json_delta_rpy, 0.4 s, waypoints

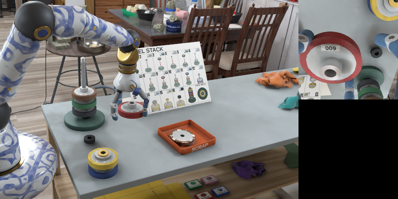R 451 171 170, 0 0 -100, -99 15 0, 103, tips 0 -66 146, 46 27 147, -50 32 146. Base. Camera 477 -881 732, 4 90 -44, 100 -2 6

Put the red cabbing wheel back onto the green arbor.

{"arm": {"position": {"x": -87.3, "y": 84.9, "z": 106.4}, "rotation": {"roll": 0.2, "pitch": 0.4, "yaw": 10.1}, "grip": 0.62, "thumb": {"thumb_x": 0.0, "thumb_y": 5.5, "thumb_z": 0.0}, "index": {"index_x": 0.6, "index_y": 0.1, "index_z": 0.0}, "middle": {"middle_x": 4.7, "middle_y": -6.2, "middle_z": 0.0}}, "base": {"forward": 0.0, "left": 0.1, "turn_left": 0.0}}
